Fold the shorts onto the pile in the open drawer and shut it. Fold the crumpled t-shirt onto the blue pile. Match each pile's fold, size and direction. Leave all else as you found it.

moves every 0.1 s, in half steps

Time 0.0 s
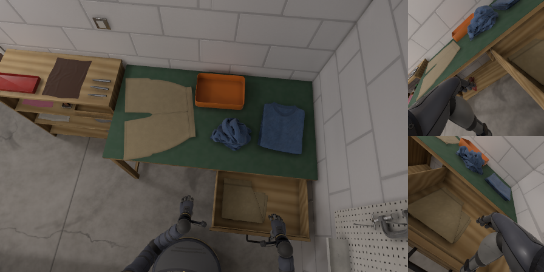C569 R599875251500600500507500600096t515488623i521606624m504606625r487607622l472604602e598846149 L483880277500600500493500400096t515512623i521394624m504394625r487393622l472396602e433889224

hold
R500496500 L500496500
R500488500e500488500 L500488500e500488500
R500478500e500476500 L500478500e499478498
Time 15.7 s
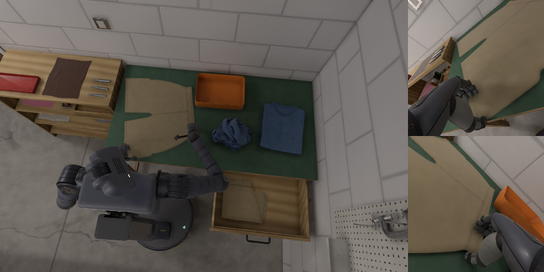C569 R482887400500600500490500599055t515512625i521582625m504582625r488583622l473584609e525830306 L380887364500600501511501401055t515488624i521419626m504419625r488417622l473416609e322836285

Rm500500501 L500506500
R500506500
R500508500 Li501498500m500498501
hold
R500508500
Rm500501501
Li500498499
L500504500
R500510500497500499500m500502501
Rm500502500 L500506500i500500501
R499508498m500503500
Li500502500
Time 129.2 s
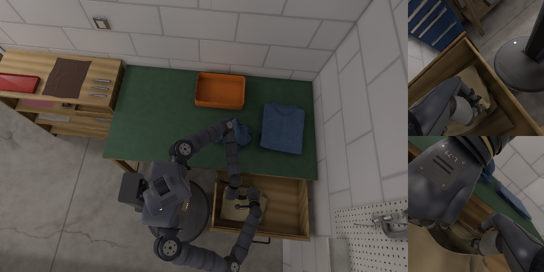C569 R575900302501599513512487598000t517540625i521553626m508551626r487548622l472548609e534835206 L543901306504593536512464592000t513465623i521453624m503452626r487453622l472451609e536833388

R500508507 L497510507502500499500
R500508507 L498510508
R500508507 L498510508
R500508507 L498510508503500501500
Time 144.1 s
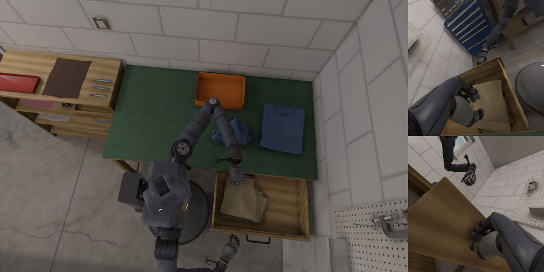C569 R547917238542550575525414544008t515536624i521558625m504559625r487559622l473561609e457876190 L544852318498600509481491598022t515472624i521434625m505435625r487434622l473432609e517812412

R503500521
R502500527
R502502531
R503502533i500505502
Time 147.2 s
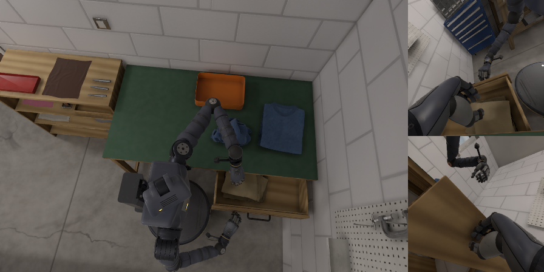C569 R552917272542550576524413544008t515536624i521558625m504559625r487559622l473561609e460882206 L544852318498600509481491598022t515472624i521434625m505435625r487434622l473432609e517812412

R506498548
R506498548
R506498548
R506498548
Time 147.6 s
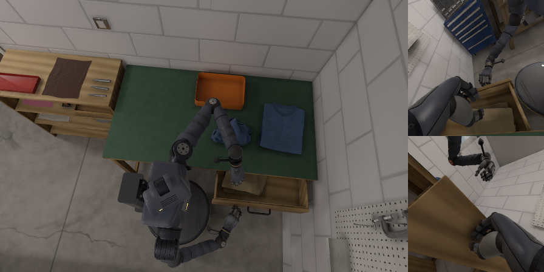C569 R553917282542550576525413544008t515536624i521559625m504559625r487559622l473561609e461884212 L544852318498600509481491598022t515472624i521434625m505435625r487434622l473432609e517812412

R506498548
R506498548i501508502
R506498548e512504521
R506498548i501508503
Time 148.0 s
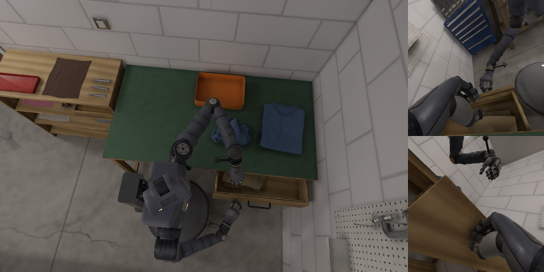C569 R554917291542550576524413544008t515536624i521559625m504559625r487559622l473561609e463885217 L544852318498600509481491598022t515472624i521434625m505435625r487434622l473432609e517812412

R506498548
R506498548
R506496548
R506496548
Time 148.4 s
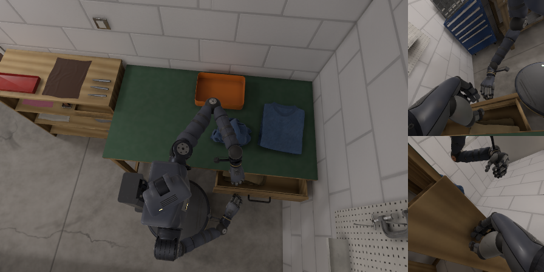C569 R555917300542550576525413544008t515536624i521558626m504559625r487559622l473561609e465885223 L544852318498600509481491598022t515472624i521434625m505435625r487434622l473432609e517812412

R506498548i501508501
R504498549
R504498549
R504498549i500508502
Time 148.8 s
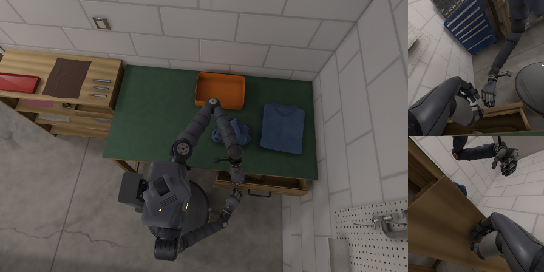C569 R556917308542550576525413543008t515536624i521558625m504559625r487559622l473561609e467886229 L544852318498600509481491598022t515472624i521434625m505435625r487434622l473432609e517812412

R504498549e519498524
R506498548e522496517
R505498544e523496514
R504498537e521498511
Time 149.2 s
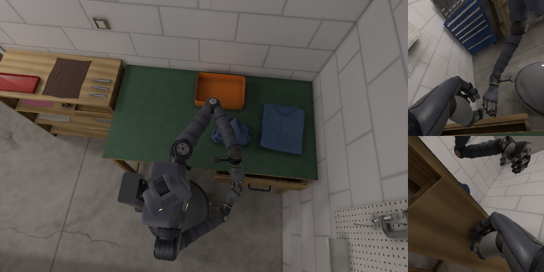C569 R557917319542550576525413544008t515536624i521559626m504559625r487559622l473561609e471885233 L544852318499600509481491598022t515472624i521434625m505435625r487434622l473432609e517812412

R503498528e517498506
R503498521
hold
hold
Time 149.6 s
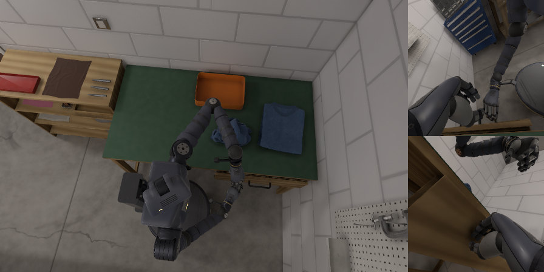C569 R557917323542550576524413544008t515536624i521559626m504559625r487559622l473561609e474885234 L544852318498600509481491598022t515472624i521434625m505435625r487434622l473432609e517812412

R500498504i501507501
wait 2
R501496509
R501496513e511498498
R500498516i501507502e513498499
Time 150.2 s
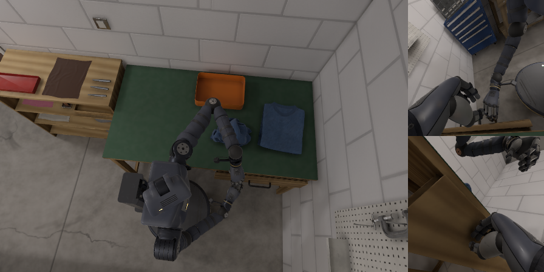C569 R558917323542550576525413544008t515536624i521558625m504559625r487559622l473561609e475885234 L544852318498600509481491598022t515472624i521434625m505435625r487434622l473432609e517812412

R500498516e511498503
R500498516e510498505
R500498516e510498505
R500498516e510498505
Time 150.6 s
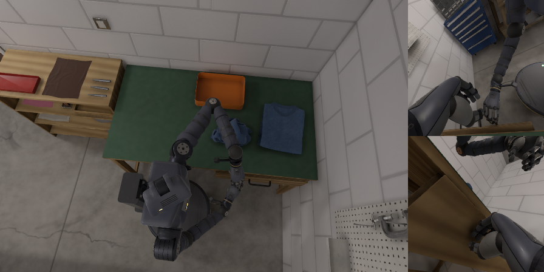C569 R558917326542550576525413544008t515536624i521559625m504559625r487559622l473561609e477884234 L544852318498600509481491598022t515472624i521434625m505435625r487434622l473432609e517812412

R500498516i500506502e512498504
R500498516e510498505
R500498516e510498505
R502498515e510498505
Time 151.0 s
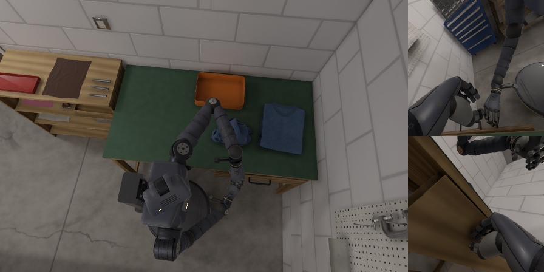C569 R558917328542550576525413544008t515536624i521559626m504559625r487559622l473561609e479884235 L544852318498600509481491598022t515472624i521434625m505435625r487434622l473432609e517812412

R502498515e510498505
R501498513e509498504
R502500511i500503501e509498504
R502500511e509498504
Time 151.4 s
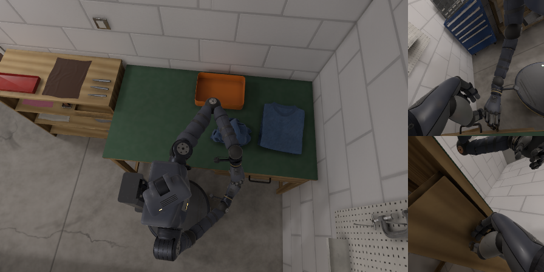C569 R558917331542550576524413543009t515536624i521560626m504559625r487559622l473561609e480883236 L544852318498600509481491598022t515472624i521434625m505435625r487434622l473432609e517812412

R501502513i501503501e510498505
R501502518e511496507
R502504520
R501504521i501508502
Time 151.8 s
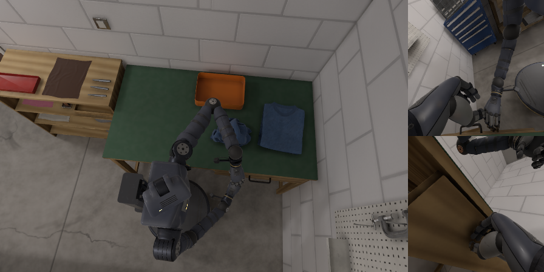C569 R559916332542549576524413543005t515536624i521554624m504559625r487559622l473561609e482883236 L544852317499600509481491598022t515472624i521434625m505435625r487434622l473432609e517812412

R500506523
R499506526i501513504e514496512
R500500500500500500500i502515505e498500497
Ri502518506
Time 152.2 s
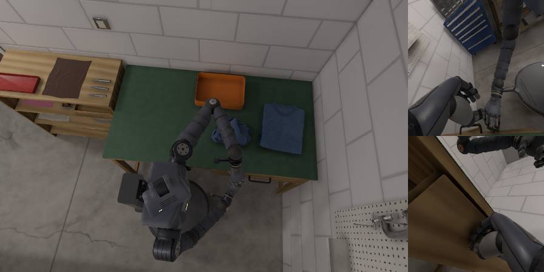C569 R559917332542550576525413543005t515536624i521553624m504558625r487559622l473561609e483883235 L544852317498600509481491598022t515472624i521434625m505435625r487434622l473432609e517812412

Ri502517504
Ri501517504
Ri501517504
Ri501517504
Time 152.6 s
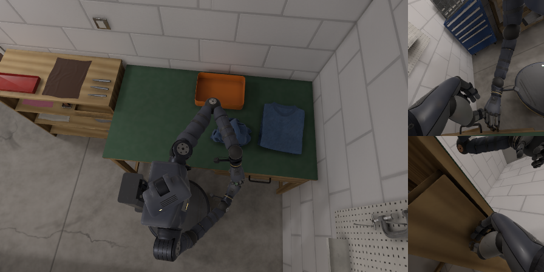C569 R559917332542550576525413543006t515536624i521555624m504559625r487559622l473561609e482883235 L544852317498600509481491598022t515472624i521434625m505435625r487434622l473432609e516812412

R502494503t500492500i501527503m500508500r500508500l500508500 L503500501500498500500t500508500i500493500m499492500r500492500l500492500
R500492496500500500500t500484500i501536501m500515500r501513500l500514500 L504498500499494498500t500516500i500484500m499484500r500485500l500485500
R498490485498500501500t500476500i501546498m500521500r501519500l499520501 L508498498497488499500t500518500i500482500m500482500r501486500l500485500
R496486474498500501500t500480500i500546494m500517500l499519500 L510496497496482498500m500488500r500488499
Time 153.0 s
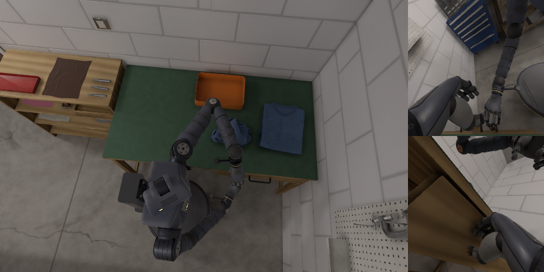C569 R559916329542551575525414544037t515522624i521575626m504572625r488571622l473574610e481883232 L545852317498600508477492597049t515485624i521421625m504421625r487422622l473419610e517812412

R496484465497500502500m500512500r500513500l500513500e481504465 L512496497495476496500l500495500
R495484454495500503500r499508500e476504461 L516494495495472496500l500497500
R497486444495500503500i500490503 L517494494495470496500
R495486442495500503500i500478505 L518492491495468496500
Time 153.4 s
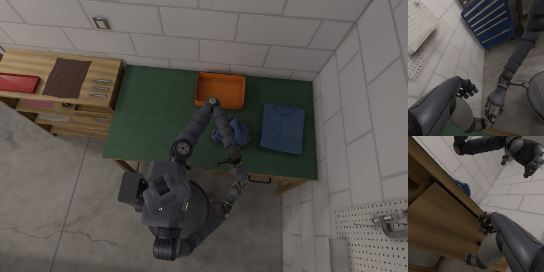C569 R558913320541554573527416547071t515509624i521607620m504584625r487584622l472587610e477884223 L549851316500600504457496590060t515491624i521415625m504416625r487415621l472413610e516811412

R494484443495500503500i500478505 L518494491493468497500
R494484443495500503500i500487502 L518494491493468497500
R494484443495500503500e491490442 L517494494495470496500
R494484443494498501500i500498500e492488444 L517494494495470496500
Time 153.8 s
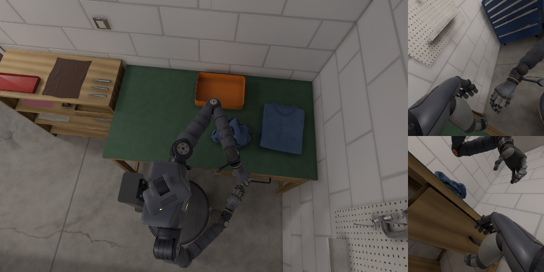C569 R557910308540558571529418550061t515509624i521586625m504584625r487584622l473587610e475882209 L552850314502600500439501579060t515491624i521415625m504416625r487415621l472413610e518812411

R495486445495498503500e495484442 L516494492495468496500
R497486444495500503500e500478442 L516492492495468496500
R496486446495500503500e499478444 L517494494495470496500
R495486454495500503500 L516496495495474496500
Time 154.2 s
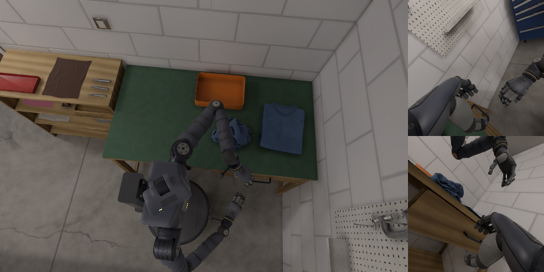C569 R555907296538562569530421554060t515509624i521584625m504584625r487584622l473587610e475878196 L556848313505600497422506562060t515491624i521415625m504416625r487415621l472413610e522814408

R496488463497500502500 L511496496496478498500
R498492473498500501500 L508496498499484498500
R499496482498500501500 L506498499499490498500
hold
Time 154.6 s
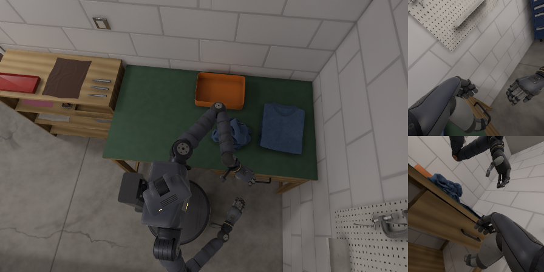C569 R555905288537564567531423556060t515509624i521584625m504584625r487584622l473587610e474875190 L559847312508600496413509549060t515491624i521415625m504416625r487415621l472413610e524815406

hold
hold
hold
R501498497
R499494491501498502500 L499500498
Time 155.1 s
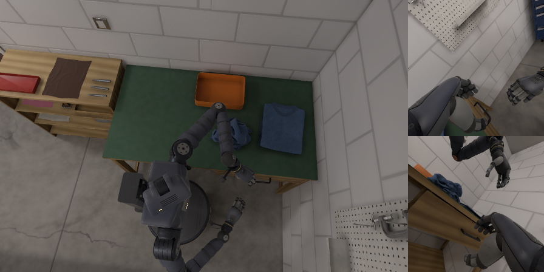C569 R555905287537564567531423556060t515509624i521584625m504584625r487584622l473587610e474874190 L559847312508600496413509548060t515491624i521415625m504416625r487415621l472413610e524815406

R499488487502496503500e498494489
R499484482502496503500e496494489
R497482476501496506500e495490484
R494478471501494509500e493488481
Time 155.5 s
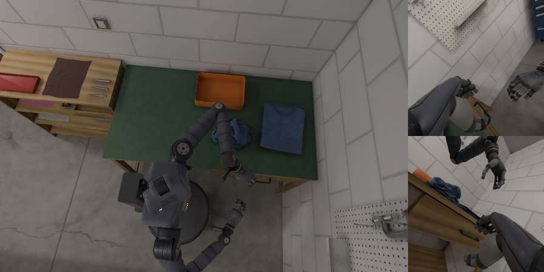C569 R554901283533564569532424556060t515509624i521584625m504584625r487584622l473587610e473873187 L559847312508600496413509549060t515491624i521415625m504416625r487415621l472413610e525815406

R494476466502492511500e492488479
R493476462500490512500e494486475
R492474456497490514500e493482474
R491476450492492519500e491480470
